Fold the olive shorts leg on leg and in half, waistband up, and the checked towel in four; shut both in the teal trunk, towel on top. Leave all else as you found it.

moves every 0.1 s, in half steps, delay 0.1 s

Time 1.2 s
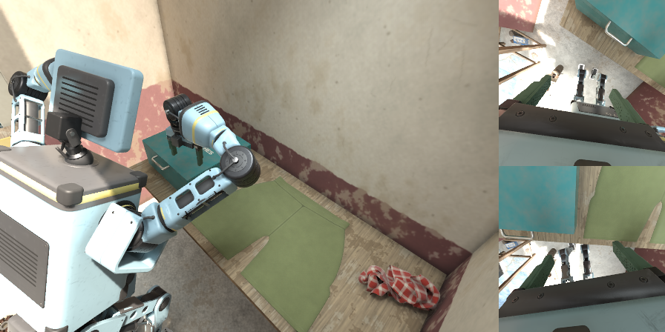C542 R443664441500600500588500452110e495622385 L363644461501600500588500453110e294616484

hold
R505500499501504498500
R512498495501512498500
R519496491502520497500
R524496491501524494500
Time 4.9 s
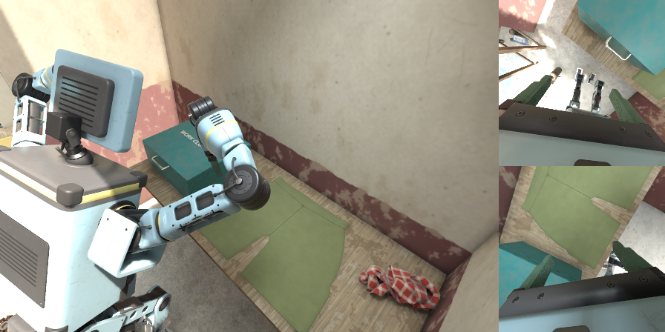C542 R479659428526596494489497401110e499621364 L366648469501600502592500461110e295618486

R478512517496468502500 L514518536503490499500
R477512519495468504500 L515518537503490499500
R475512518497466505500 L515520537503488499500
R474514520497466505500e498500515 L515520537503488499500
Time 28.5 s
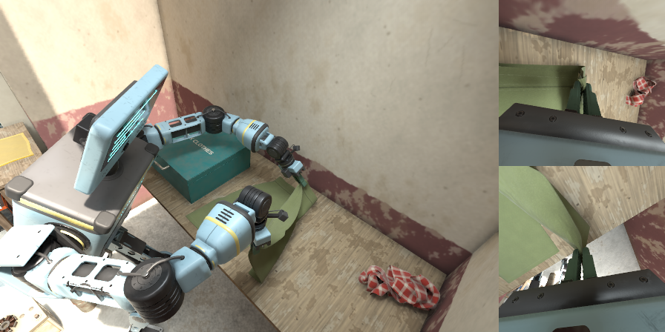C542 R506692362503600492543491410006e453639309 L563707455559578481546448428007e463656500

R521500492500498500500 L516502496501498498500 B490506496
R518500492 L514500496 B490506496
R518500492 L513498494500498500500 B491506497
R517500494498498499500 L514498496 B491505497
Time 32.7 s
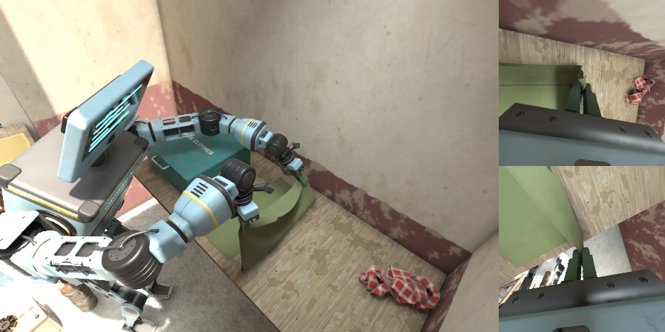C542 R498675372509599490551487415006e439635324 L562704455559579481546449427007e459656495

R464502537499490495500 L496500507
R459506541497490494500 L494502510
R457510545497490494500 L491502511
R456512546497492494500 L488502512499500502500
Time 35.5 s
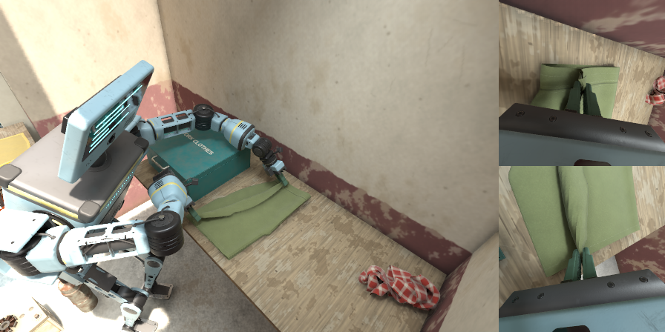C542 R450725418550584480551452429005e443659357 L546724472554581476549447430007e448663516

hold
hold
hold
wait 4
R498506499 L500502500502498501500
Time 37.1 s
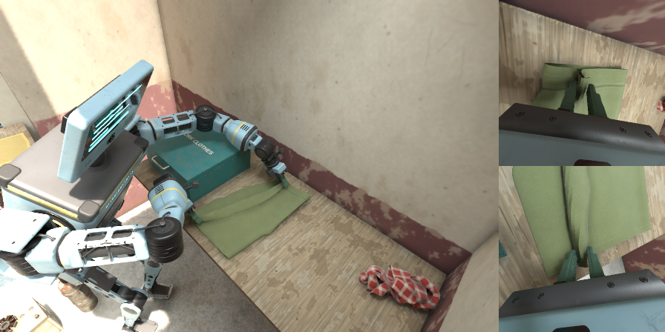C542 R450728418547587487555459427020e443661353 L545726473547587485555457428020e451662512

R489502510509496508500 L488500512512496512500
R484502516511496509500 L482500519511496513500
R479502524513496510500 L476500525511494513500
R475500527514494511500 L473500530511494516500
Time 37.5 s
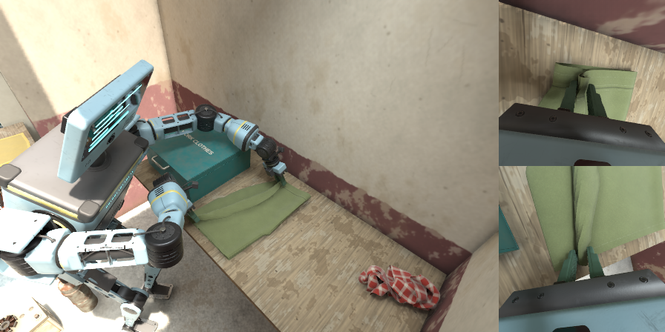C542 R447729421542591496560469426020e444663350 L542726476539592493560468427020e452660510

R472500528513494513500 L471498529511496516500
R474502524513494513500 L472498528511496516500
R476502525513494510500 L474500524511496513500
R482500519513496510500 L478500517509496512500
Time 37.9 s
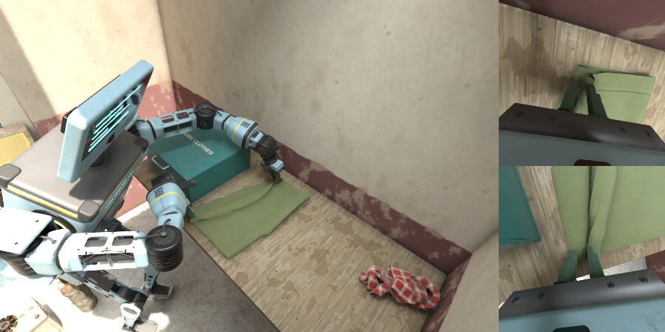C542 R441729426533594507565482426020e443666349 L536726482528596502566482427020e451658511

R487498513511496509500 L483498513509498512500
R491494507509496508500 L489492507510498511500
R495486501508498507500 L491482504509498508500
R497474501508498507500 L493470500508498507500e507478488
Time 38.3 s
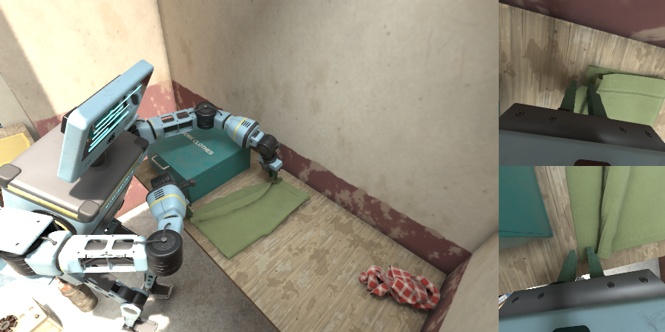C542 R438728429527595515568492427020e443668347 L532725484520598509568492427020e452657510

R497466501506496506500 L494460499506498506500e507472488
R496458500506496506500 L495450497506498506500
R497458498504498505500 L495452497506498506500
R498474499502500504500 L497470498
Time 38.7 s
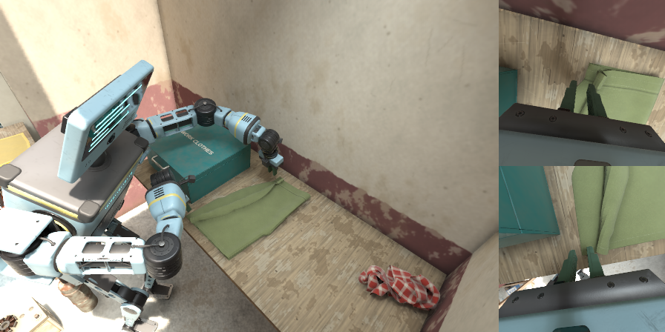C542 R437720429522596520570499429020e444666343 L531715484516598513570499428020e453652508

L498490499
R500500500
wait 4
R501500498
hold
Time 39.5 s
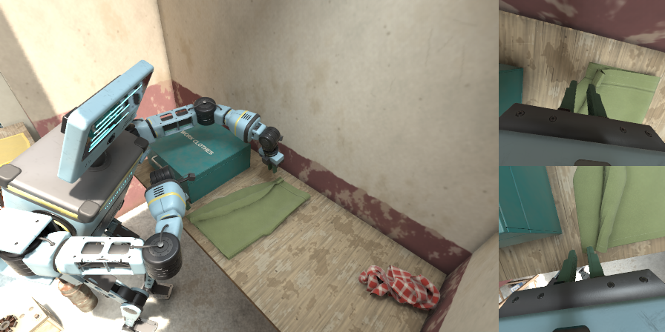C542 R437718429521596520570500428020e444665342 L530713483515598514570500428020e453650507

L499500497
hold
L500500500
R519500495498502503493 L498500485501502503493
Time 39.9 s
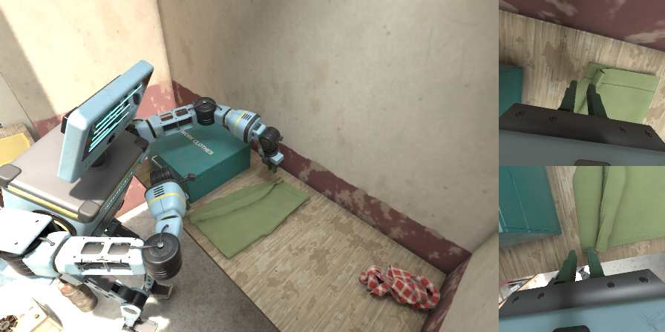C542 R437718428521596520570500428020e444665342 L530713483515598514570500428020e453650507

R557500487497504510500 L490502457498504508500
R581500481496506514483 L488504437497506512482
R586500481496508514500 L487504436497508512500
R577502483497508512500 L486506441497508512500
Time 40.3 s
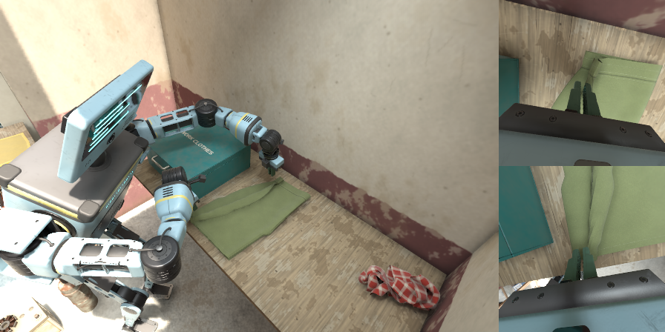C542 R448718426515597517568503427000e444665340 L529713475510599513568503426000e456651503

R571502486497506512500 L485506447497506512500e515500463
R564502489497506512500 L488508449498506511500e512500463
R557502490497506512500 L491508453499506509500e511504465
R550502490497506510500 L491510460499506509500e510504467
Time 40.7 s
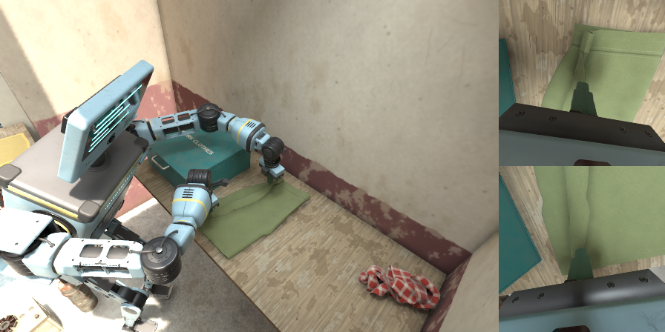C542 R464718423506599514563507423000e444665340 L526714463502599511563507423000e459651495

R544504493498506508500 L493510465499506509500e509508468
R536506498498504508500 L492514470500504507500
R532512498498504508500 L492518474501504505500
R526518499500504507500 L494524478500504504500
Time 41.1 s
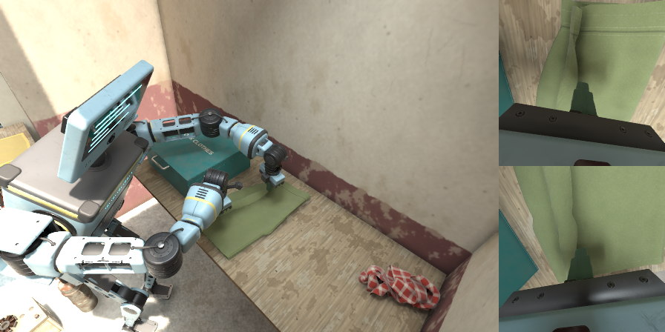C542 R474719422499599512560510420000e444666344 L525717455496599511559511420000e461653488

R523526500500504507500 L494530478500504504500
R521532501499502506500 L494536483
R515538502500502504500 L496538486501502503500
R509530501 L498532492501502503500
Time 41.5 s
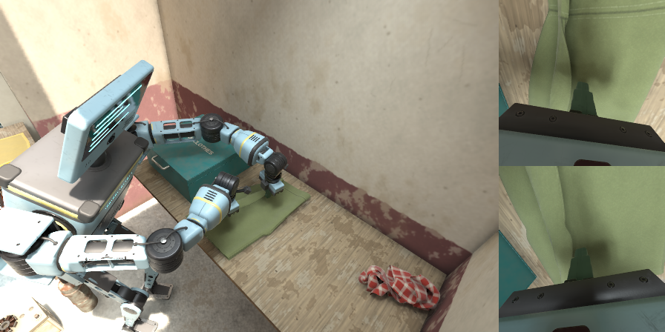C542 R479725422493599511557513419000e443668349 L524723450494599511557513419000e463657484

R504516500 L499516495
L498502499
hold
R500498500499500502500
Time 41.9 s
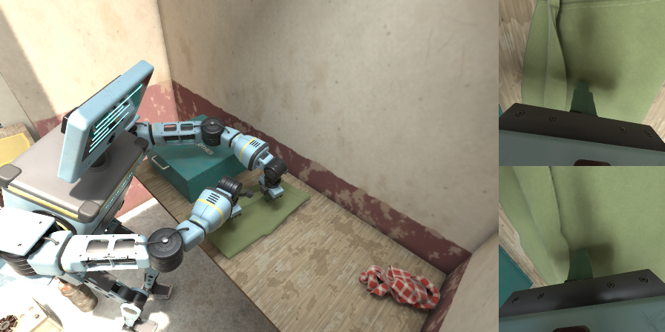C542 R480729422492599512556514419000e443671350 L523728449492599511556514418000e463660482

hold
hold
R498504499 L500504500
R500508500 L500508500
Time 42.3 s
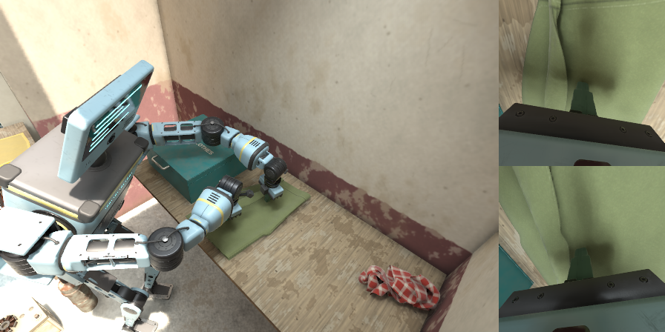C542 R480729422492599511556514418000e443670351 L523727449492599511556514418000e463659482

R500506500
hold
hold
hold
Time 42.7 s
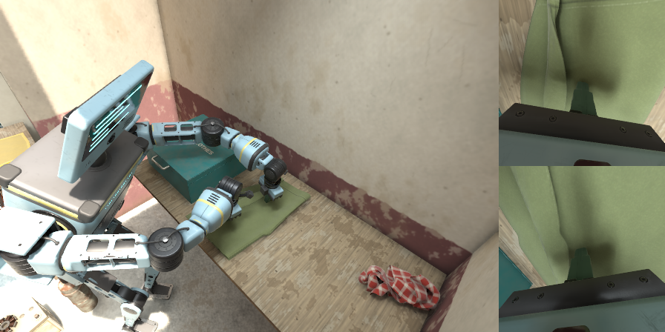C542 R480730422492599511556514418000e443671351 L523728449492599511556514418000e463660482

R500504500 L500504500
R500508500 L500508500
hold
hold
hold
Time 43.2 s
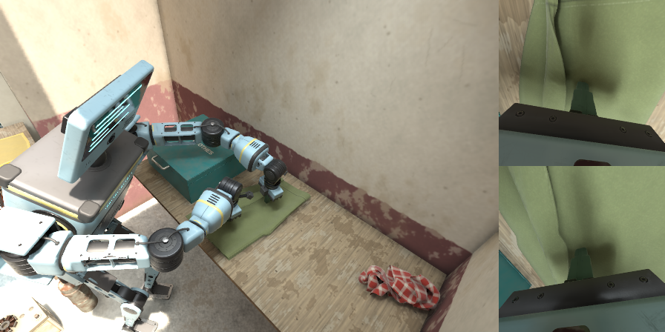C542 R480731422492599511556514418000e443671351 L523729449492599511556514418000e463661482

R500504500 L500504500
R500508500 L500508500
hold
hold
hold
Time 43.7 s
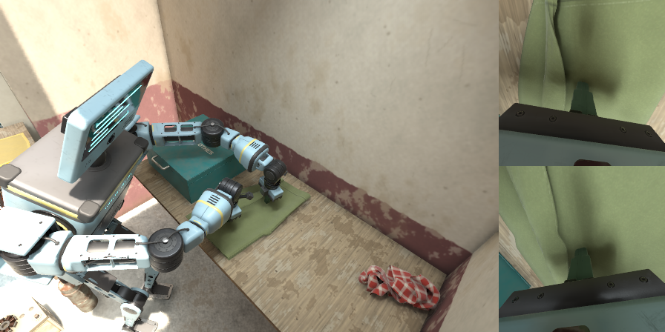C542 R480732422492599511556514418000e443672351 L523730449493599511556513418000e463661482

R502506501
R502508501
R500508500
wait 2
R500500500 L500500500
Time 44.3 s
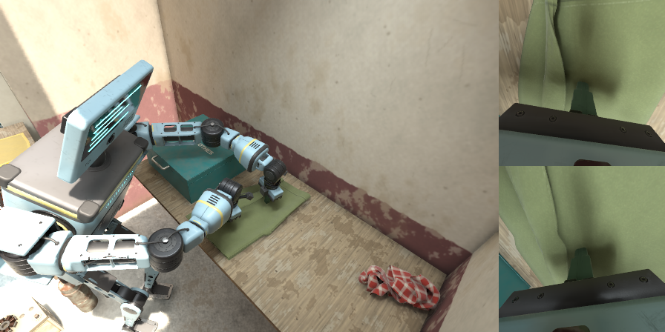C542 R480732422492599511556514418000e443672351 L523730449493599511556513418000e463661482

R500494500 L500496500
R498494503503500499500 L497496505
R495496509 L494496510
R488498516507500500500 L490498517502500501500
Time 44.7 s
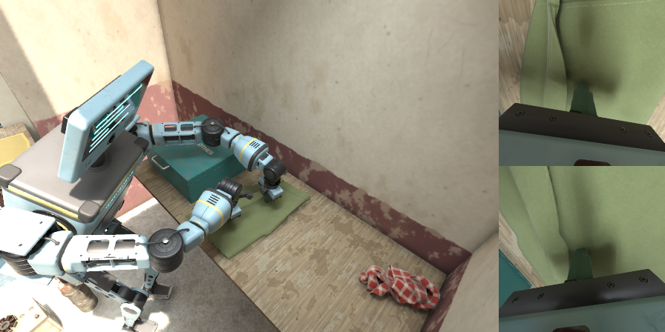C542 R480731422492599512556515419000e443672351 L523729450492599511556514418000e463661482

R484498523510500499500 L486500524e494488526
R479500527513500498500 L481500533
R475500534514498499500 L478500538
R473500538516498500500 L476500541501500503500
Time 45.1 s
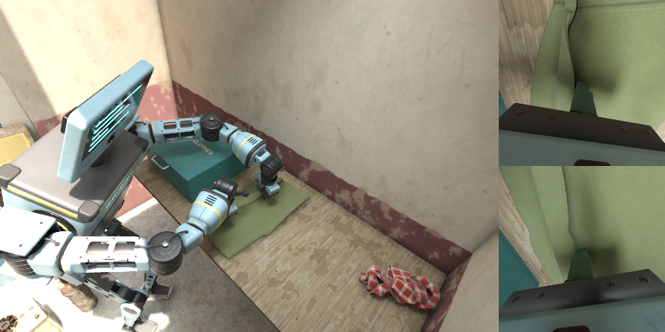C542 R476731427493598519556520420000e442673349 L520729454492599512556514418000e461658489

R472500539517498499500 L475500543
R472500539517498499500 L475500543502500501500
R472500539517496499500 L474500545
R472500539517496499500 L475500543502500501500
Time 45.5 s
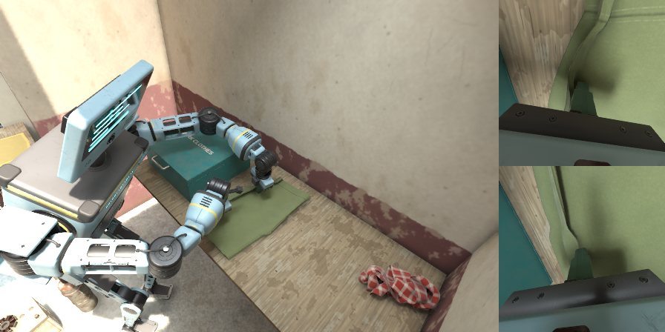C542 R469731436493594532558530424000e442677348 L513729465491599513556515418000e458658499

R474500536515496498500 L477500540
R478500529514496496500 L481500533502500501500
R483500525513496498500 L484500528e491490520
R487500518510498499500 L489500519501500503500e493488512
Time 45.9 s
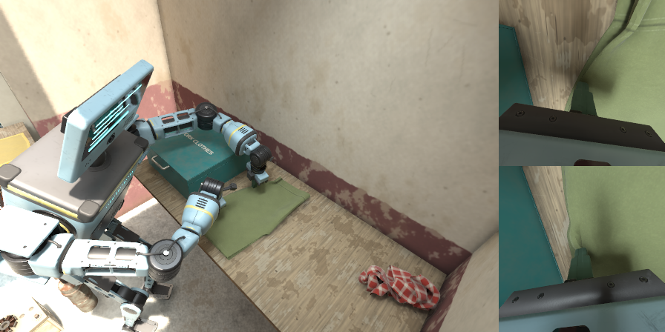C542 R464731443494591541561536429000e441680348 L509729472491599514556516419000e453657508

R490500513505498499500 L493498512e495496509
R496494507504498498500 L496492507
R498486503 L499484502500498500500
R499476497501496498500 L500472500
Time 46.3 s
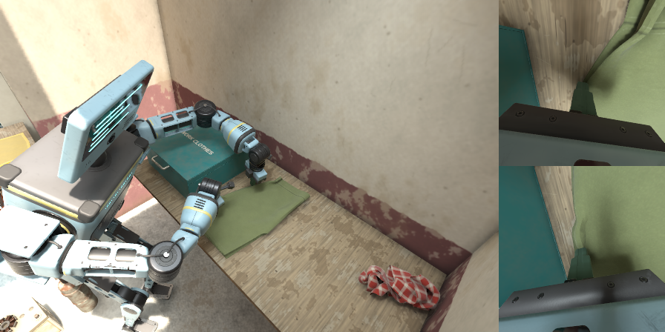C542 R462730446494589546563539433000e441682347 L507728475490599514556517419000e452655510

R500468496 L500462500501496498500
R500462496501496498500 L500458500
R500464496 L500460500500496500500
R500478496500498500500 L500474500
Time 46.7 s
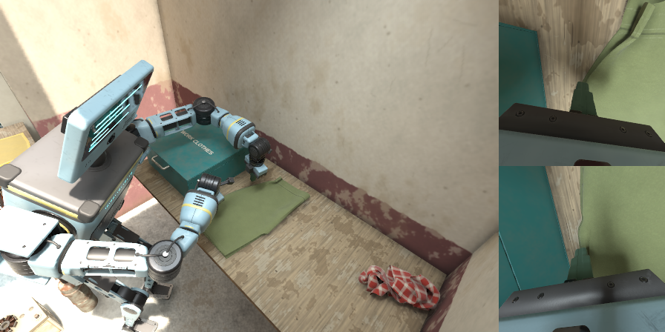C542 R462723445494588547565539434000e442679346 L507721475490599514558517420000e451652511

R501492498
hold
hold
R477502463495500492500 L502496497500498500500
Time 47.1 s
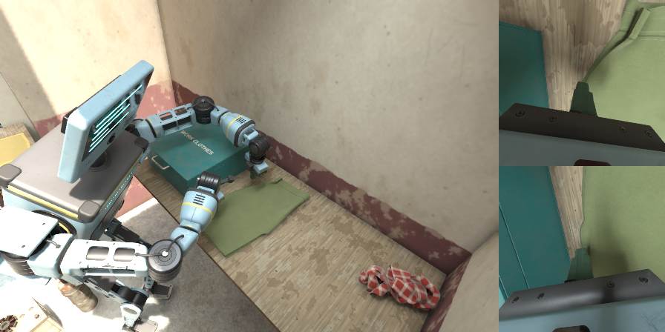C542 R462720444493588547565539435000e442677346 L507718475490599514558517421000e451651511

R454506429491502488500 L505492496
R449508421490502485500 L503488495500498500500
R455512434492500486500 L503488495498496499500
R466516452492498490500 L505490499498496499500
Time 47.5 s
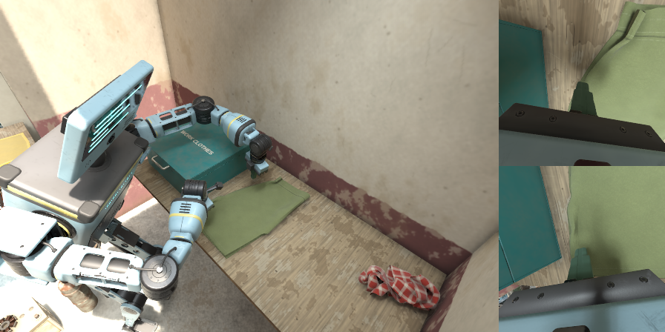C542 R454722431503591542568529433000e442676334 L507716474490599513560517422000e451651511

R474518466492498493500 L505492499498496499500
R481524482494496494500 L505490496
R485530494495494497500 L503488495498498499500
R488530500495494497500 L503488495498498499500
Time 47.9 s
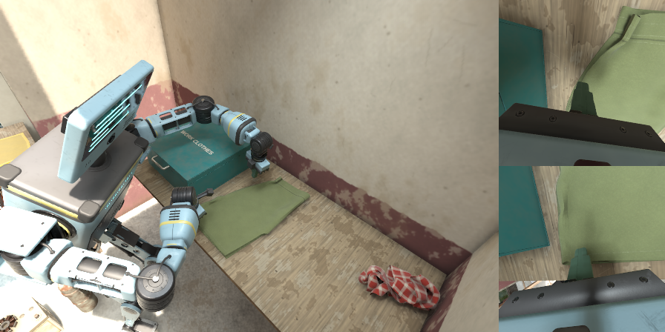C542 R449726424507592538571522433000e441676327 L509713474490599512562515423000e451650510

R488526505497496498500 L504490498498498499500
R484514511 L505490496498498499500
R481504517500498500500 L503490495498496499500
R477500523 L502490497
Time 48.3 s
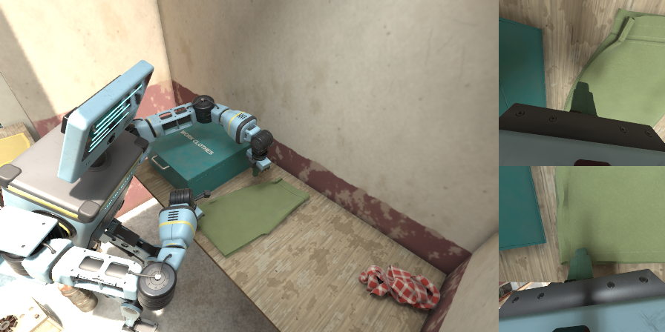C542 R446731426507593536573520434000e441678329 L509711473491599510563514424000e451649510

R473500526 L502490497498498499500
R472500528 L503488495498496499500
R476500525 L503488495499496502500
R481500521 L503488495499496502500
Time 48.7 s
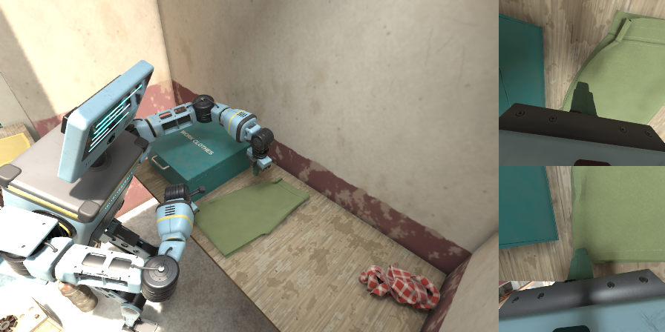C542 R440731432507593536573520435000e441679334 L510709472491599509565513425000e452649510

R488500512 L504488493497496501500
R495490501498504499500 L505486491497496501500
R502476492497508501500e502492501 L503486490497496501500e502488492
R511460486497512501500 L502484489497494501500
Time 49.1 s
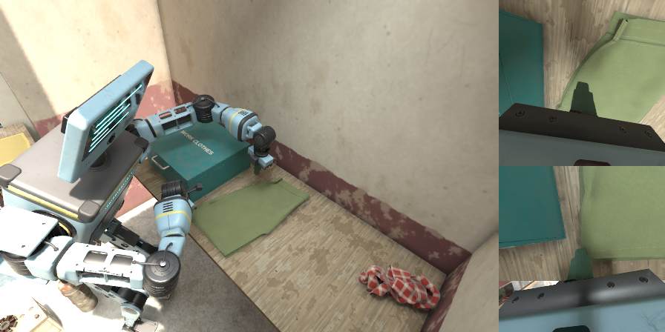C542 R438730433508593536572519434000e442679337 L511706470490599507567512427000e452648508

R514452480496518500500 L503484488497494501500
R515450479495520501500 L504486486497494501500
R517456480495518501500 L505486487497494501500
R511474486497512501500 L502492492497496501500
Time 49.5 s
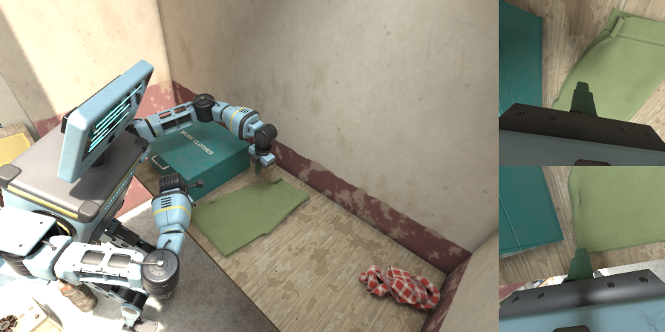C542 R441719429512594531562517424000e443673336 L511702467489599504571511430000e453646507

hold
L500500500
hold
R503498499500502500500
R511488490497510501500 L501496494500496500500
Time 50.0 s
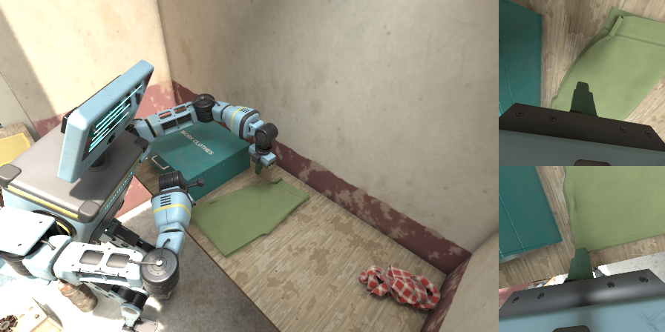C542 R442717428513595530560517421000e443671335 L512702467489599503571510431000e453646506

R518478478496518502500 L504490486497494501500
R523474472496522502500 L504488481496492502500
R526474469495524504500 L504490481496492502500
R528476468495526504500 L504490481496492502500
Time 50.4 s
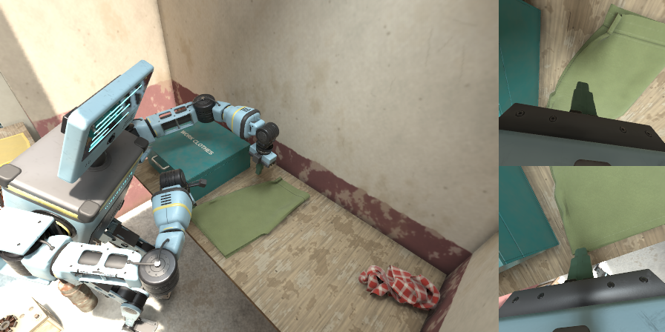C542 R445714425514595527552516416000e443668333 L512700465488599502574510433000e454645504

R532478465495528504500 L502490480497492501500
R533476464494528506500 L503490479497492501500
R534478462494530506517 L503490479495492501517
R535480460496532507500 L503490479495492501500
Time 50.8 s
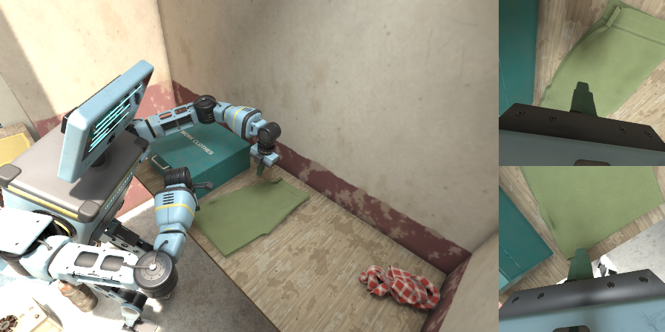C542 R452707417516597519531514406000e443664330 L513698460487599498578509438000e455645502

R535480460496532507516 L503492479496490502522
R535480460496532507500 L504492477496490502500
R538482460498532508506 L504492474496492500506
R538482460498532508500 L503492476496492500500
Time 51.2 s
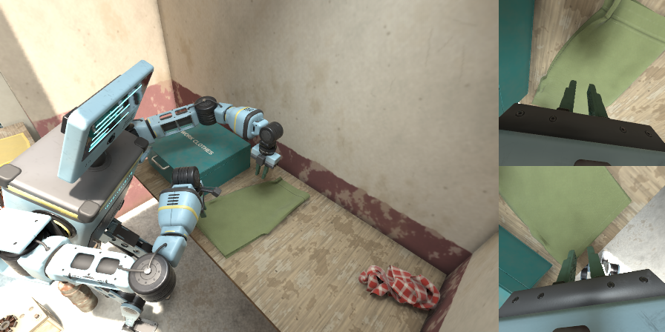C542 R460703408514598512506511401022e443661326 L514696455486599493582508443022e457645499

R535482460498532508505 L501492475495492501505
R535484460499534509500 L501492475496490502500
R534486462499534509504 L501492475497490501504e504490486
R534486462499532509500 L502492473496492500500
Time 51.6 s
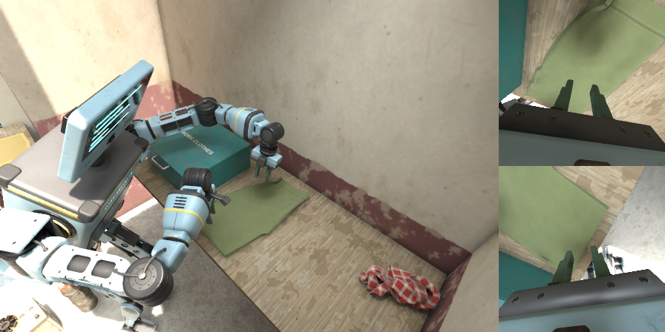C542 R467700400511599508484510402033e442659322 L515694450486598489585507448033e458645496

R533486464499532509503 L502492473495492501503
R529488466502532508500 L499494474495492501500
R527488470502532508500 L499494474496492500500
R525488470502530508500 L499494474496492500500
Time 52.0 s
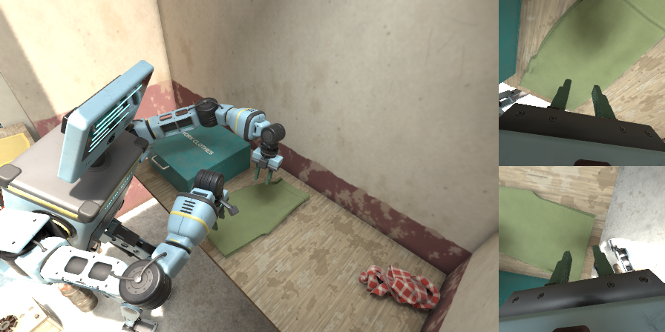C542 R475697392506600506459508409040e441658320 L515692444486598485588506453040e458644494

R525488470503530506505 L497494473496492500505
R525488470503530506500 L498494471497492501500
R522488471503530506500 L497494470497492501500
R522490471505530508500 L495496469496492500500
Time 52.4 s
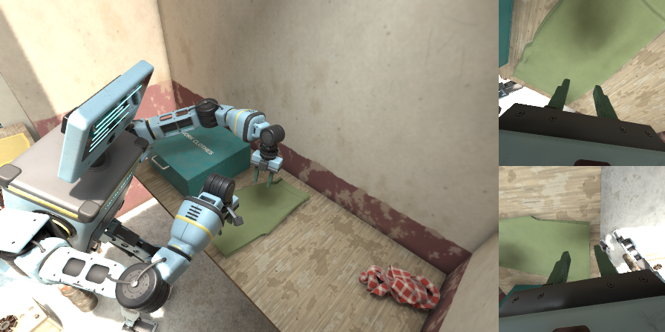C542 R481694385501600507436506423045e441657318 L515691438487597481591505459045e459643491

R522490471505530508504 L493496468496492500504
R521490473505532508500 L493494468495492501500
R521490473506532506500 L493494465496492500500e501492491
R521492473506530506500 L491496464496492500500
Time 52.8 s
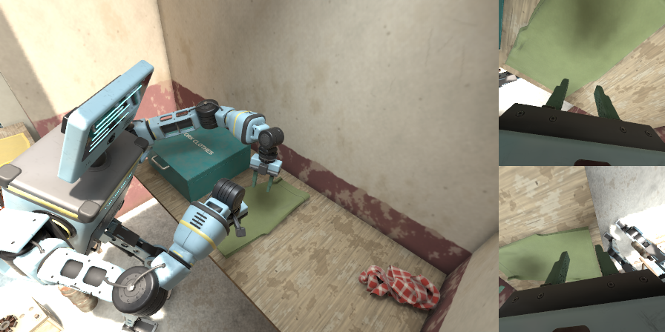C542 R485692379497599511422504438049e440656315 L514690432488597478593504464049e460644490

R520492474508530507504 L490494466496492500504
R518490473509530505500 L490496466496492500500
R518492473509532505500 L489496463496492500500
R517492475507532504500 L487496462496494500500
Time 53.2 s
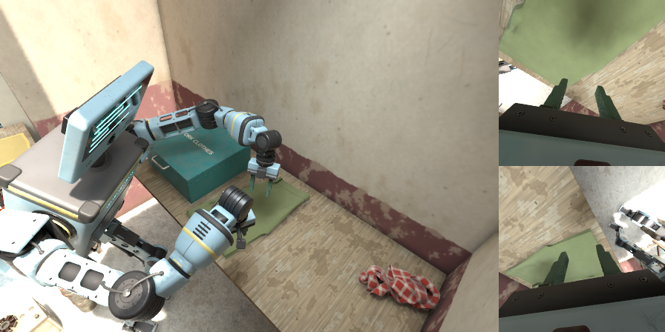C542 R490690373496598518408503461053e439656312 L512689423490596474596502471053e460642488

R517494475508530502503 L487496462496494500503
R517494475510530503500 L487496462497492501500
R517494475510532503500 L487496462497492501500
R514494476511532502500 L487496460496492500500e501490487
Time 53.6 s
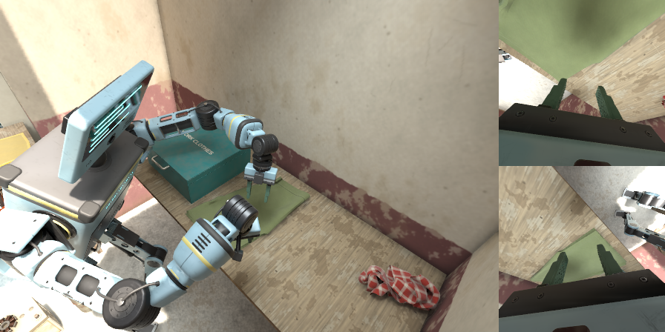C542 R494688368497597525401501484056e437657309 L509688415491595471597502476056e461642485

R513496478511530502500 L485496459496492500500
R513496478509530501500 L485496459497494498500
R512496479509530501503 L486498461497494498503
R507498488507518500500 L491500476
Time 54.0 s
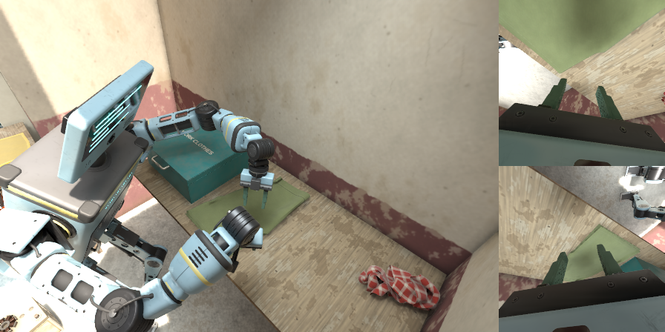C542 R497687362503595532400500508056e435658304 L506687406493594468598500482056e461641482

R502500497503506499500
hold
hold
hold
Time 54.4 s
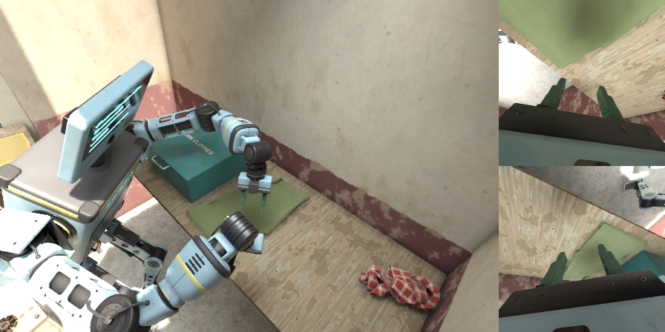C542 R498687361506594534401500517059e434659302 L505687403495594467599500483059e461641481

hold
B501499501
B503497506
B506493513
B509488520
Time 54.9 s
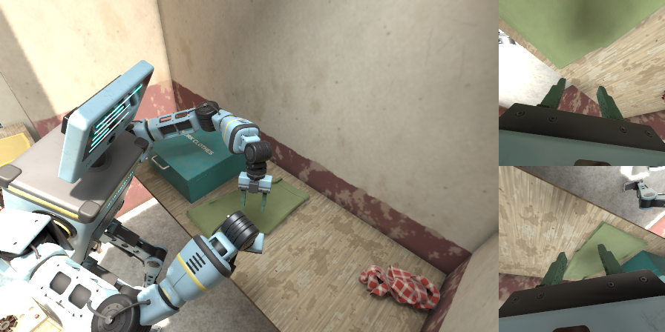C542 R499687361506594534401500516059e435659302 L505687403495594467599500484059e461641481

L501500498 B513485525
B516482531
B519478537
B522475543
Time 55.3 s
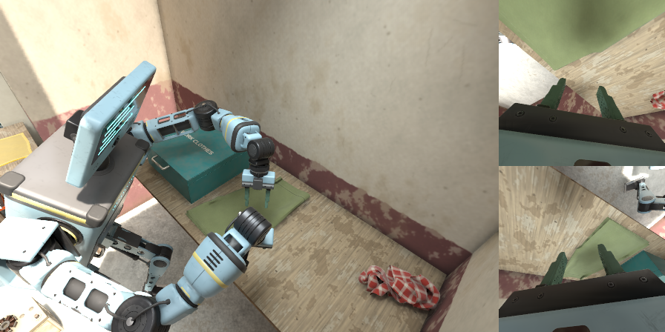C542 R506687365503594534400500508059e447659301 L510687408497594466600500491059e459641482

B524473548
B526471552
B529469556
B531467559
